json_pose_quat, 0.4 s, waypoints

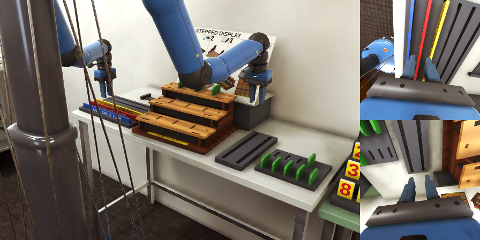R 571 -367 190, 17 -2 -98, 12 99 0, 28. L 542 351 102, 0 0 -100, 98 -18 0, 27. Base. Camera -678 -716 636, 81 44 -39, 48 -88 0
{"right": {"position": [0.571, -0.367, 0.190], "rotation": [0.087, 0.061, 0.994, -0.003], "gripper": 0.028}, "left": {"position": [0.542, 0.351, 0.102], "rotation": [0.002, 0.768, 0.641, 0.002], "gripper": 0.027}, "base": [0.000, 0.000, 0.000]}

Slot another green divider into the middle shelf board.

{"right": {"position": [0.523, -0.502, 0.130], "rotation": [0.086, 0.076, 0.993, -0.006]}}
